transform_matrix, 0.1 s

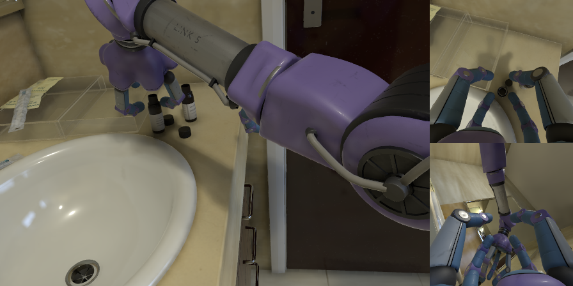R 519 38 909, 0 77 64, 69 -46 55, 60, tips 0 -40 179, 40 0 179, 0 40 179, -40 0 178. L 774 105 894, 53 -37 -77, 3 -89 45, 55, tips 0 37 179, 37 0 179, -2 -38 178, -38 -2 178. Camera 202 471 1161, 62 -58 -53, -72 -68 -11
right matrix: -0.720 0.694 -0.001 0.519 -0.448 -0.463 0.765 0.038 0.530 0.551 0.644 0.909; gripper: 0.060; thumb: 0.000 -0.040 0.179; index: 0.040 0.000 0.179; middle: 0.000 0.040 0.179; ring: -0.040 0.000 0.178
left matrix: 0.850 0.034 0.526 0.774 0.264 -0.891 -0.368 0.105 0.457 0.452 -0.766 0.894; gripper: 0.055; thumb: 0.000 0.037 0.179; index: 0.037 0.000 0.179; middle: -0.002 -0.038 0.178; ring: -0.038 -0.002 0.178

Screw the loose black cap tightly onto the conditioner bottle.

right gripper: 0.061; thumb: 0.000 -0.040 0.178; index: 0.039 0.000 0.178; ring: -0.041 0.000 0.178
left matrix: 0.851 0.035 0.524 0.773 0.262 -0.893 -0.366 0.105 0.455 0.449 -0.769 0.899; gripper: 0.054; middle: -0.001 -0.037 0.179; ring: -0.037 0.000 0.179
